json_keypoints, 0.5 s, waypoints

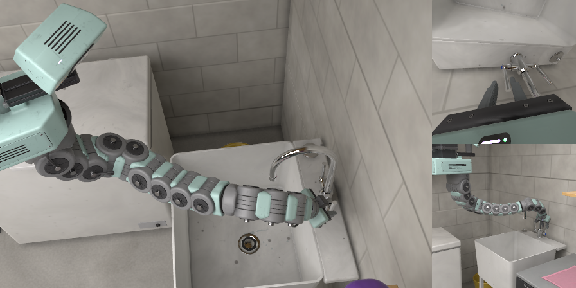R 802 -328 991, 63 10 -77, -4 99 10, 33. Base. Camera 293 -809 2297, 18 55 -82, 91 -41 -7
{"arm": {"points": [726.4, -340.3, 1082.6, 803.4, -354.3, 987.8, 801.4, -301.6, 993.2]}, "base": [0.0, 0.0, 0.000]}

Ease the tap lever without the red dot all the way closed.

{"arm": {"points": [644.3, -350.6, 1131.8, 734.8, -387.8, 1047.8, 728.7, -293.8, 1052.5]}}
